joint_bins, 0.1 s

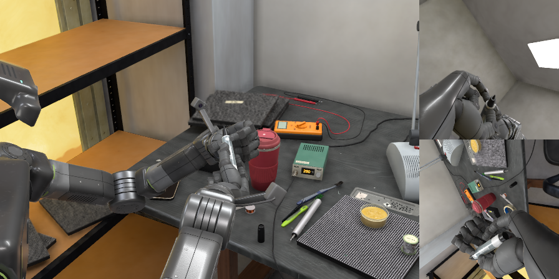R joints 125 54 -97 117 -62 18 -32, 513 -15 1103, 17 92 35, 42 26 -87, 26, tips 15 26 124, 24 67 126, 6 67 125, -10 40 66, -22 39 60. L joints 64 21 -29 93 137 -42 13, 514 2 1121, -52 -82 24, -81 38 -45, 4, tips 18 -33 106, 20 -59 108, 6 -45 63, -10 -43 56, -22 -41 51. Torso joints 152. Camera 304 -763 1546, 20 86 -46, 97 -25 -4

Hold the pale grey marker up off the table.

128 128 128 128 128 128 128 47 128 130 128 128 126 128 128 126 128 128 128 128 128 128 128 127 127 127 128 127 128 127 0 128 128 128 128 128 128 128 128 128 128 128 128 128 128 128 128
